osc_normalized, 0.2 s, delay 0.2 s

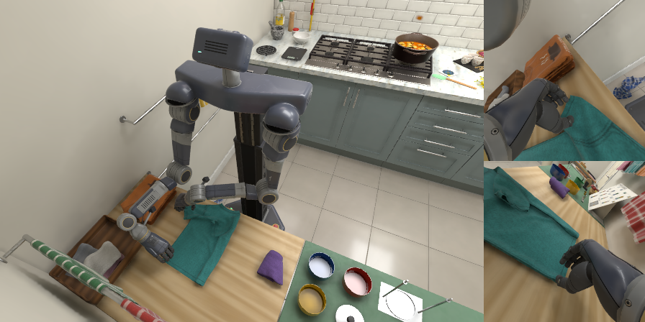R 512 -144 828, 0 5 -100, 5 100 5, 25, tips 14 27 124, 21 67 125, 4 67 126, -12 67 122, -27 69 110. L 278 -183 830, 0 0 -100, -1 100 0, 31, tips 15 -24 124, 21 -70 125, 4 -70 125, -12 -70 121, -28 -72 109. Base. Camera 718 398 1899, -58 -33 -75, -43 90 -6

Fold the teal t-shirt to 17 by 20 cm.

[0.000, 0.001, -0.041, 0.000, 0.000, 0.000, 0.48, 0.000, 0.000, 0.000, 0.000, 0.000, 0.000, 0.000, 0.000, 0.000, 0.000, 0.000, 0.000, 0.000, 0.000, 0.000, -0.001, -0.001, -0.036, 0.000, 0.000, 0.000, 0.36, 0.000, 0.000, 0.000, 0.000, 0.000, 0.000, 0.000, 0.000, 0.000, 0.000, 0.000, 0.000, 0.000, 0.000, 0.000, 0.000, 0.000, 0.000]
